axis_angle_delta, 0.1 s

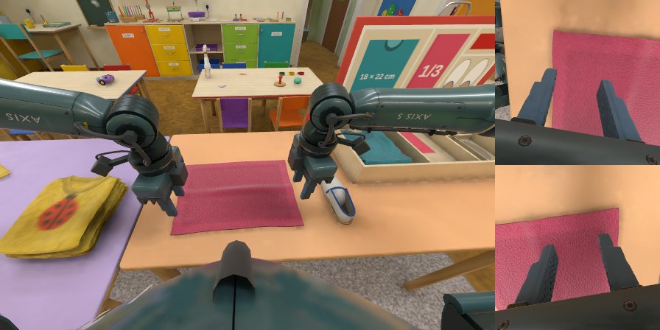R 378 -151 97, 0 0 -100, -99 -10 -1, 43. L 349 149 96, 1 0 -100, 100 -9 1, 43. Base. Head -3 45. Camera 110 -4 446, 71 -4 -71, -5 -100 0

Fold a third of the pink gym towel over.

right position: 1.4 -0.5 0.3; rotation: -0.01 0.01 1.00 3.8; gripper: 4.0
left position: -0.2 -0.9 0.3; rotation: 0.06 0.01 -1.00 3.9; gripper: 4.0
base: 0.0 0.0 0.0
head: 0.1 0.0
